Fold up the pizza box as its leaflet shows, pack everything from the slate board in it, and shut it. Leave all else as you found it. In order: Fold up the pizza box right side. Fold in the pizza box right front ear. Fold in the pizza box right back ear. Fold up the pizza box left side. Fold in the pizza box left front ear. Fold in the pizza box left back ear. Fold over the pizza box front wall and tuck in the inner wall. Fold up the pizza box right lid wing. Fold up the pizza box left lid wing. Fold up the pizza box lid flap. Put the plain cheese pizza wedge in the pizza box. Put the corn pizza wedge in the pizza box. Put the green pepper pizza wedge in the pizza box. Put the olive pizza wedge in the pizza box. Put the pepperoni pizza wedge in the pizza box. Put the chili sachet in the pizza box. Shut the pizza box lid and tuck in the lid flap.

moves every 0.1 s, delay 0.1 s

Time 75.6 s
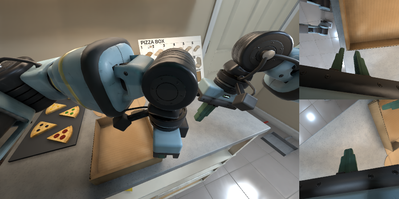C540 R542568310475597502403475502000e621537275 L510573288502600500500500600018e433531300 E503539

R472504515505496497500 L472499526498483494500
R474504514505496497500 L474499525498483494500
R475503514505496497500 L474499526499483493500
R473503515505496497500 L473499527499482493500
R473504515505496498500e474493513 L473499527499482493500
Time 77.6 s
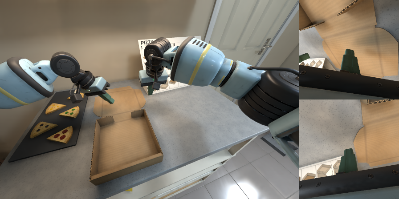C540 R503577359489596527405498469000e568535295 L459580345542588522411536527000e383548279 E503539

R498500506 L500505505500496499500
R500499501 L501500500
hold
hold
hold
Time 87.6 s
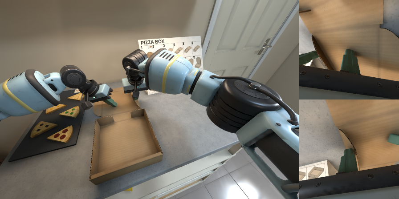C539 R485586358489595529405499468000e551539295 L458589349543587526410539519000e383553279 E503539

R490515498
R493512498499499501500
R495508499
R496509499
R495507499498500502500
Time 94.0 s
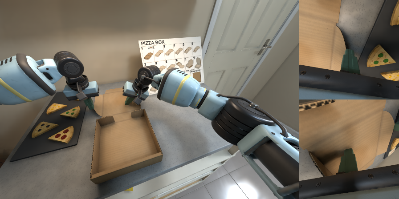C539 R473591355446582516417451472000e561555296 L434585341495599509405498468000e385543281 E503539

L523502508
L523509507
L520511507
L518513506500500497500
L516516506501500496500
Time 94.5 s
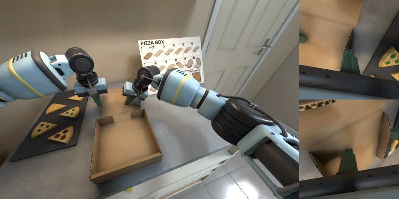C539 R472591354445582516418451472000e561555296 L443584344496599510405500469000e391542286 E503539

L511517504e502506502
L507516503e501503501
L504512502
L502508501
L501508501
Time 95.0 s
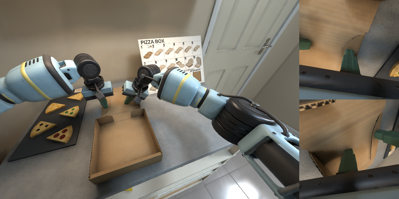C539 R472590354445582516418451472000e561554296 L448589346500599512405503468000e393544287 E503539

L502507501499501499500
L504498502501501494500
L507488503503500489500
L511478504504500486500
L512475505504500485500
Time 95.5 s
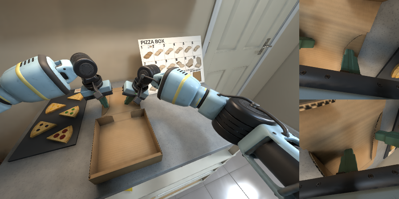C539 R472590354445582516418451472000e561554296 L449586346508599514406512469000e391544285 E503539

L508484504503500490500
L502495502
hold
hold
hold
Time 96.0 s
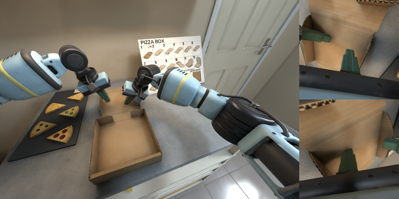C539 R472590354445582516418450472000e561554296 L453579347521596518408526470000e388544283 E503539

hold
hold
L499501502
hold
hold
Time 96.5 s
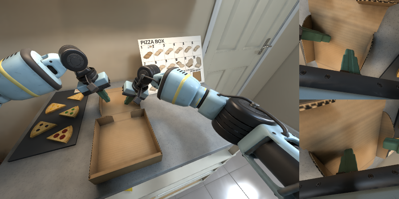C539 R472590354445582516418451472000e561554296 L452579347521596518408526470000e388544283 E503539

hold
R499502499
R499494499 L500501502500501500500
R499492499499500498500 L500500507502507502500
R499494499500500498500 L500498512505514505500
R498498499500499498500 L500497515506517506500
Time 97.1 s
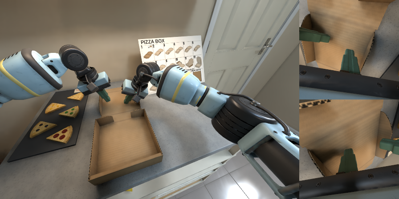C540 R472588353447583515417452473000e560552296 L452579348521596518407525474000e389544284 E503539

R498499499 L499497515506517506500
R498499499500500499500 L499497515506517506500e508494505
R498499499500500498500 L500497515506517506500
R498499499 L500497516506517505500
R498500499500500498500 L500499515506517506500
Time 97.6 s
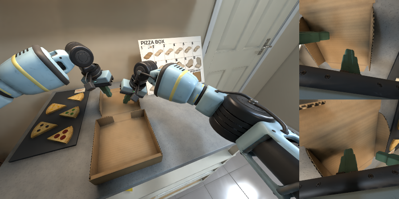C540 R471588353449585515416454472000e558551296 L452578357517596523402516508000e394543287 E503539

R498499499 L500497515506517506500
R498499499500500499500 L500497516506517506500
R498499499500500498500 L499498518506517506500
R498499499 L499498520506517506500
R498499499500500499500 L498498523506517505500
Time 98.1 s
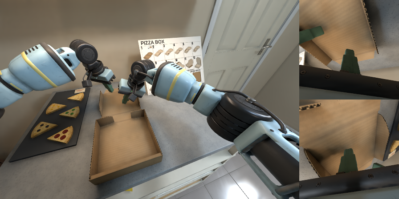C540 R470587352452586515414457472000e556550296 L452577365515595528408503540000e398542290 E503539

R499500500500500498500 L497499525507517505500
R498499499 L497500526507517506500
R498499499500499499500 L497500526506517506500
R498499499500499498500 L497499527506517506500
R498499499 L497499527506517506500
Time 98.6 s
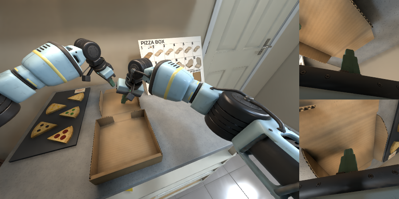C540 R469587352454587515413459472000e554548295 L451577378515593533426488567000e406542294 E503539

R498499499501500499500 L496499526507517506500
R499499499501500499500 L497498526507517506500
R498499499500500498500 L497498527506517506500
R498499499 L498499525506515506500
R499500500500500499500 L498500515504509504500
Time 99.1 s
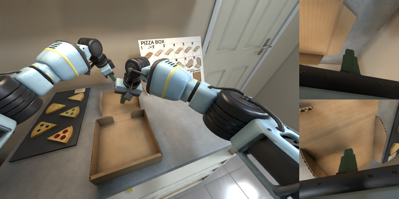C540 R468586352457589515412462471000e552547295 L449576393518591538453474584000e420540298 E503539

R500500500 L499499506
hold
hold
hold
hold
L500500499
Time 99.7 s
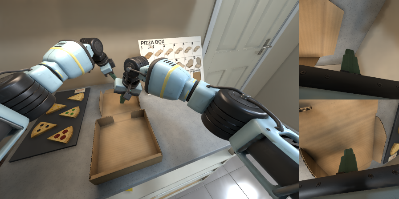C540 R468586351457589515412463471000e551547295 L448576397518590540461469587000e426539300 E503539

L501499499
hold
hold
hold
R500509499 L500521499500501500500
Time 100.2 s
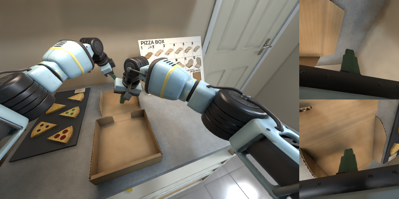C540 R468586351457589515412463471000e551547295 L449576396518590540461469587000e425539300 E503539

R500517499 L501540498e486519498
R499520500 L500542498
R499516500 L500527499
R500513500 L500514500
hold
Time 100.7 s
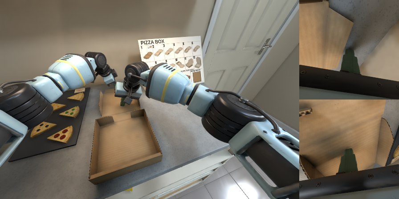C539 R468590352456589516412462471000e552550295 L449590396518590540461469587000e421546299 E503539

hold
L500505498
L501504494
L502504492
L503503492
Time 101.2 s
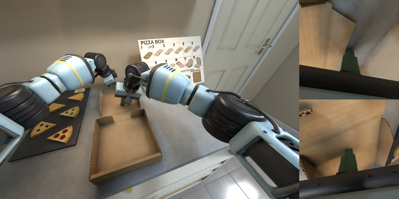C539 R468590351456589516412462471000e552550295 L449590394518590541461468587000e418547299 E503539

L503503493
R500512500
hold
hold
L503500495
L503497494
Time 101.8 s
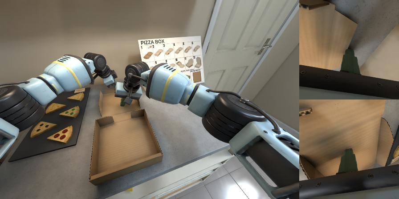C539 R468590351456589515412462471000e552550295 L449590393517589542461467586000e415547298 E503539

L504493494
L504491494
L505489492495500498500
L506489489493500497500
L508491486492501497500
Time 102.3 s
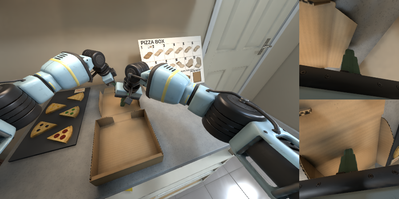C539 R468590351456589515412462471000e552550295 L449585392517590541461469586000e415545297 E503539

L508494484491501497500
L508499482491501497500
L508505482491501497500
L508511483490500498500
L506513485491500498500
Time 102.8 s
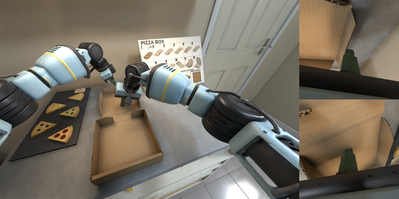C539 R468591351456589515412462471000e552550296 L452581385522593530460481590000e414543297 E503539

L505512487494500498500
L504511489
L504506490
L504497489
L505485487
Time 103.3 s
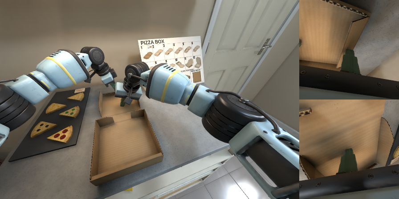C539 R468590351456589515412462471000e552550295 L454585378523595522459488591000e410545296 E503539

L504477489e494486498
L502484494
hold
hold
hold
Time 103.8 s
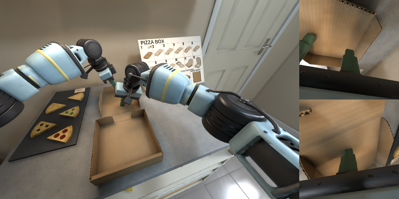C539 R468590351456589515412462471000e552550296 L456577373523595522459489591000e407541295 E503539

L500501502
hold
R500511502
R500503502
R501492502 L498500501500500500540
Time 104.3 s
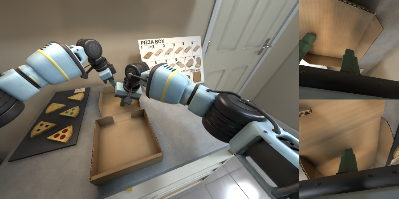C539 R468590351456589515412462471000e552550295 L456577373524595522460489591000e407541295 E503539

R513478501501502497500 L493489499498501502540
R527465497501504496530 L487478497496501504540
R539464495501506494500 L477481496496501505540
R543470495501506494500 L465494495497501505529
R546481496501506493500 L458501496497501504500
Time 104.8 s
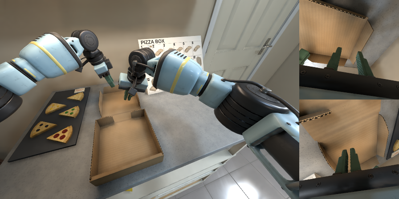C540 R478578350463591518409468475015e560542296 L450571371520597517461491592045e408537294 E503539

R551490496501506493500 L458502495496501504500
R554496495501506493500 L460501495496501504500e488496493
R555497495501506493500 L460500495497501504500e487494493
R554497496501506494500 L459500495497501504500
R553498496500506493500 L458501494497501504500
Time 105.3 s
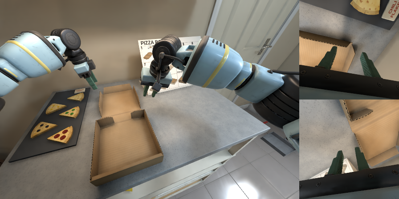C540 R505572348476594525403480485030e582536294 L429571369513598511464494593060e400536291 E503539

R553496496501506493500 L460499495497502504500
R554497495501506493500 L459501495496501504500
R554497495501506494500e534494485 L460501495496501504500
R553497496501506494500e533493482 L461502495497501505500
R553497496501506493500 L470514496497501505500
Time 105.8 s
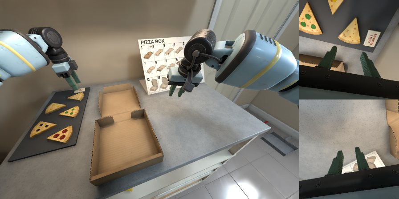C540 R534570345491595529400491496030e602534287 L407572365507600505467498594060e397535288 E503539

R551497495501505493500 L481526497496501505500
R534498497500504496500 L492521499
R513500499 L498508500
R501500500500500499500 L499501500500500501500
hold
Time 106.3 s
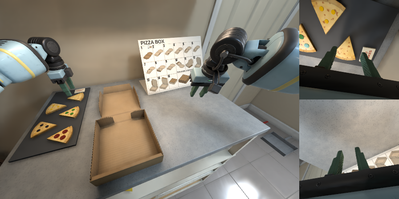C540 R555569344501595531400499504030e613533280 L397579364501600500468500595060e396538288 E503539

R499500500 L501501500500500500513
L505511498500501500500
L509522495
L507523496500501500500
L503517499
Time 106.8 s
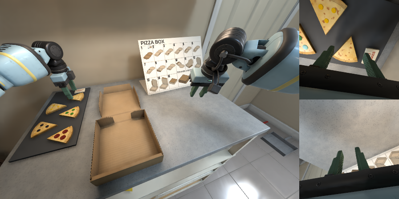C540 R555569344501595531400500504030e613533280 L399584363500600500469500595073e394541287 E503539

L501509500
hold
hold
L500500500500500500478
hold
